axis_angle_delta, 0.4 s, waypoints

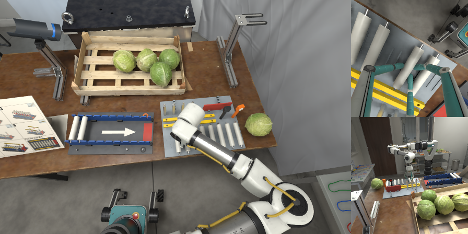R 485 -332 25, 0 0 -100, -15 99 0, 25, tips 0 -23 199, 13 10 198, -13 10 198. Base. Camera 227 -263 868, 41 -2 -91, 3 -100 3

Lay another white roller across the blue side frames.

position: 0.1 0.4 5.1; gripper: 1.1; thumb: 0.0 0.7 -0.2; index: -0.4 -0.4 -0.1; middle: 0.4 -0.4 -0.1
